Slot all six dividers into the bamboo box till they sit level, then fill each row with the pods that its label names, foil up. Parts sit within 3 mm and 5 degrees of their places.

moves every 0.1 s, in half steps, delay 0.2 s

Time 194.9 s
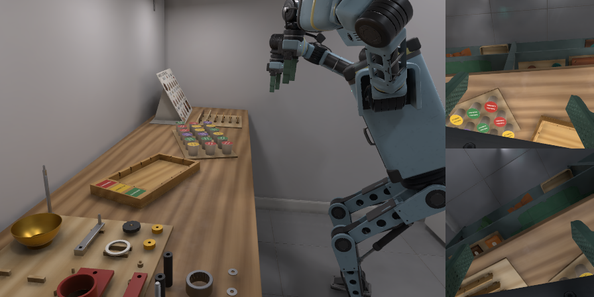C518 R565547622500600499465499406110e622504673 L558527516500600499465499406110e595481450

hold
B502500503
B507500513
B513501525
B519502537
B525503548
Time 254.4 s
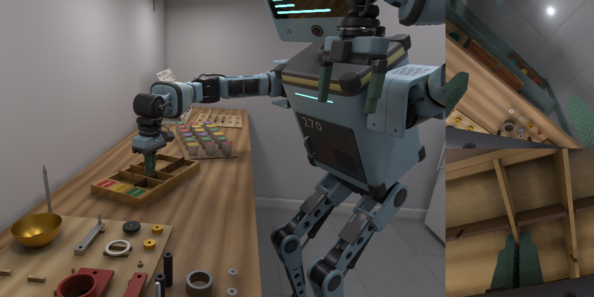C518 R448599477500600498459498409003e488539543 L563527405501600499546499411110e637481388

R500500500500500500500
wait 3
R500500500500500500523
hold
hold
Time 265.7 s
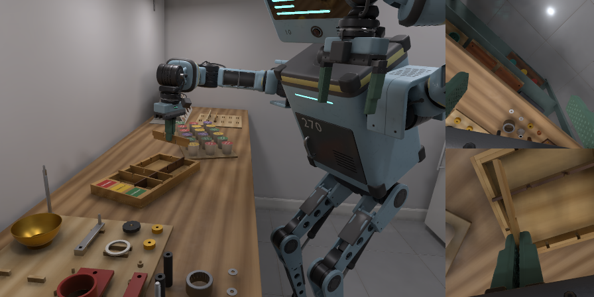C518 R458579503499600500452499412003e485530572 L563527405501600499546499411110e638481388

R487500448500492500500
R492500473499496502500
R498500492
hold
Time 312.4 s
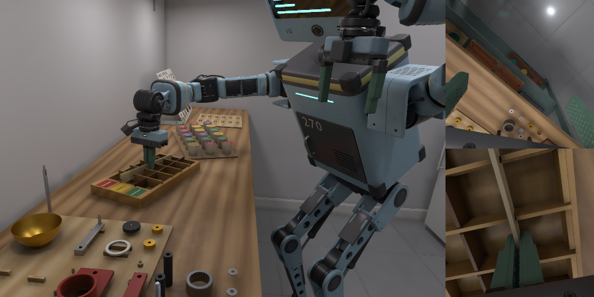C518 R446597486499600497409500541003e486541553 L563527405500600499546499411110e638481388

hold
R495502497
hold
hold
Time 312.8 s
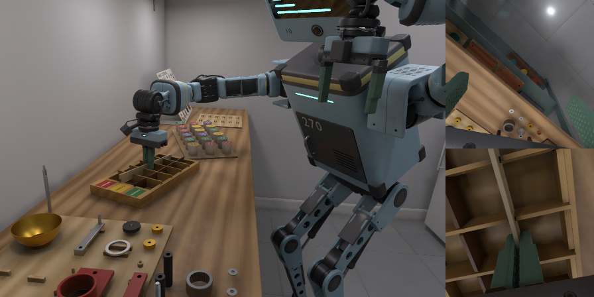C518 R445597486498600497409500541003e486541553 L563527405500600499546499411110e638481388

hold
R499504497500500500500
R504506497
R504508497503500499500
R504510497504500497500
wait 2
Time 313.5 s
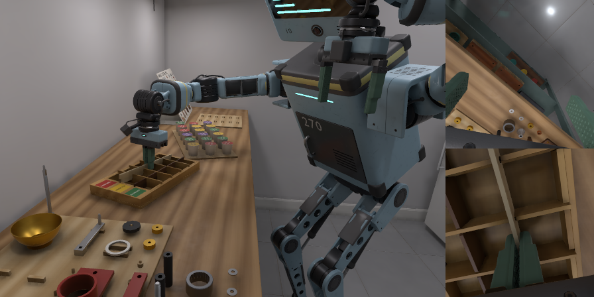C518 R445597486498600497409499541003e486541552 L563527405501600499546499411110e637481388

hold
R505510498504498497500
hold
R508510498
R508510498502498496500
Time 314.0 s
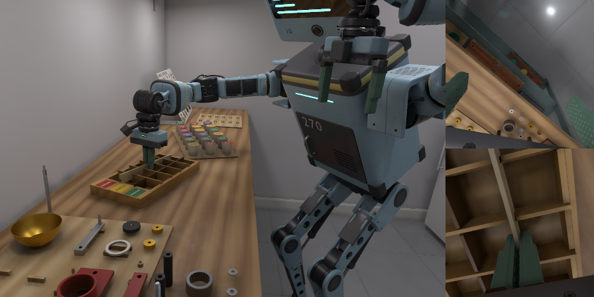C518 R445597486498600498409499541003e487541552 L563527405501600499546499411110e638481388

R508510498502496496500
hold
hold
R505510498502500496500
R504510500
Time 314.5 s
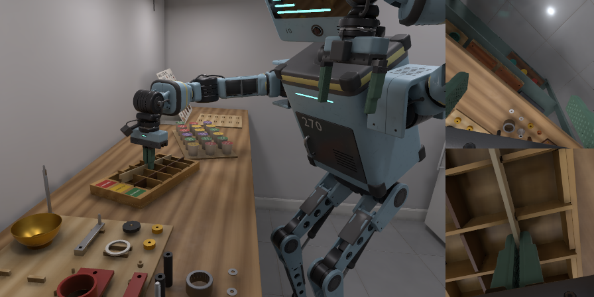C518 R445597486498600498408499540003e486541552 L563527405501600499546499411110e638481388

R503510499
R502510501501502498500
hold
R499510502
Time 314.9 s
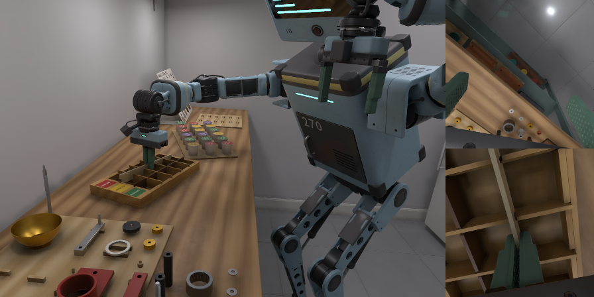C518 R445597486499600498409499541003e487541552 L563527405501600499546499411110e638481388

R499510502501502498500
hold
R498510504503504499500
hold
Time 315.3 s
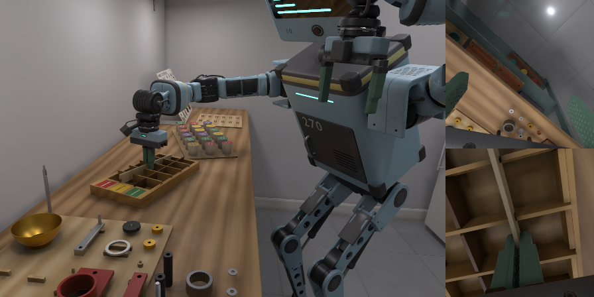C518 R445597486499600498409500541003e487541552 L563527405500600499546499411110e638481388

R496510503
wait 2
R499510502503502499500
R502510501503500499500
R502510501503498499500
R504510500
R504510500503498499500
